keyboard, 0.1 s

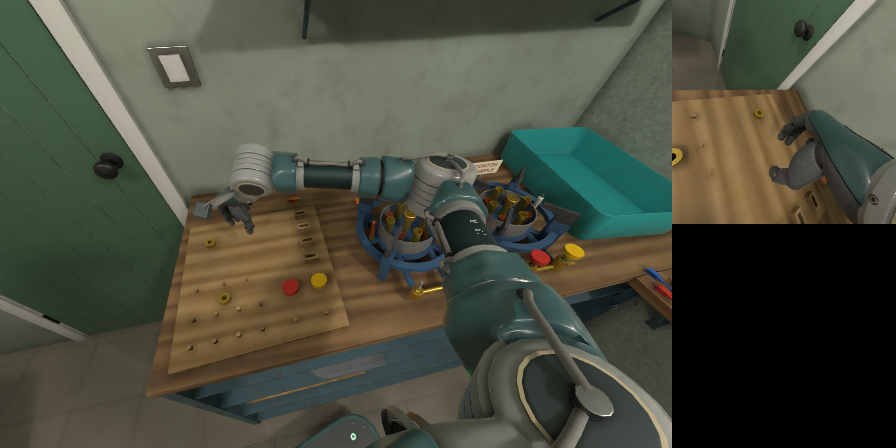R -231 461 410, 1 100 0, -80 1 60, 42, tips 15 18 125, 24 75 126, 7 75 125, -10 41 66, -21 39 60. Base. Head -28 48. Camera 582, 0 75 67, 100 0 0

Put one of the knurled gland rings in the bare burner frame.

> a24 f11 w4
